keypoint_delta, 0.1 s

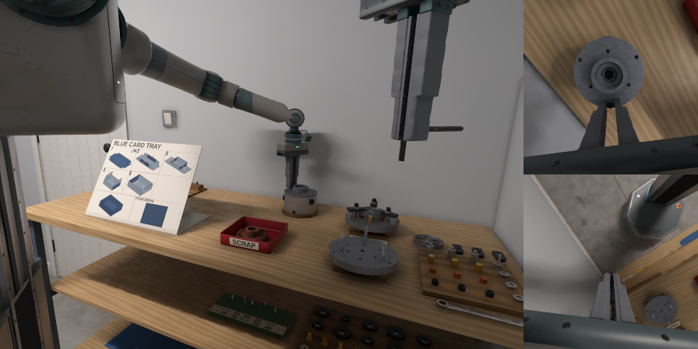R 155 19 318, 0 100 0, -42 0 91, 4. L 121 292 1152, -1 100 0, -78 -1 -62, 16. Base. Camera 390, 0 21 98, 100 -1 0

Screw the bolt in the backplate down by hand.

R500500500498500504502500496 L499500500519500488486500512 B500500500
